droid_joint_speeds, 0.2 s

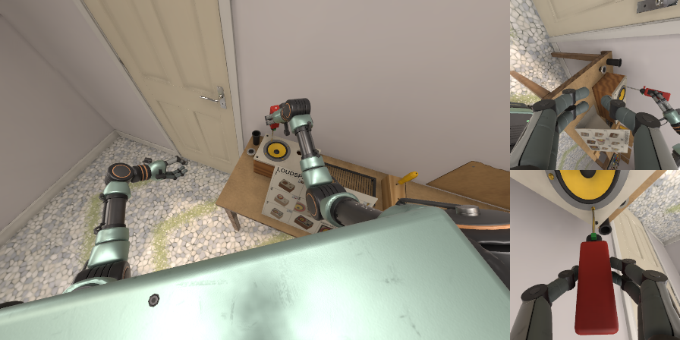R joints 27 3 82 7 -69 -96, 706 -240 1098, 65 7 -76, -10 99 0, 35, tips 0 -26 145, 12 26 146, -12 26 146. L joints 12 19 81 66 -70 111, 577 209 1031, 41 -68 -61, 32 -52 79, 17, tips 0 17 145, 12 -16 147, -12 -17 147. Torso joints 924. Base. Camera 121 -14 1670, 50 -11 -86, -21 -98 0

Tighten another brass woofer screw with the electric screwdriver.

[-0.02, 0.00, -0.09, 0.01, 0.11, -0.01, 0.84, 0.000, 0.000, 0.000, 0.000, 0.000, 0.000, 0.000, 0.000, 0.000, 0.01, -0.01, -0.01, -0.01, 0.00, 0.00, 0.87, 0.000, 0.000, 0.000, 0.000, 0.000, 0.000, 0.000, 0.000, 0.000, 0.000, 0.000, 0.000, 0.00]
